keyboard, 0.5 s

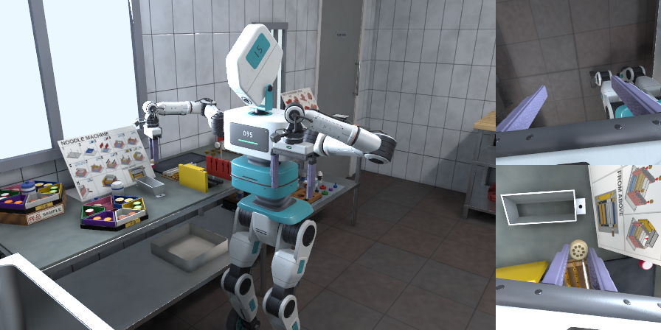R -475 639 1980, 0 100 -1, -52 0 85, 35. L 145 520 1272, 0 100 0, -76 0 65, 128. Base. Camera 1626, 0 32 95, 100 0 0

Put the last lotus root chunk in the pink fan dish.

R> x1 B 29 0 0.0
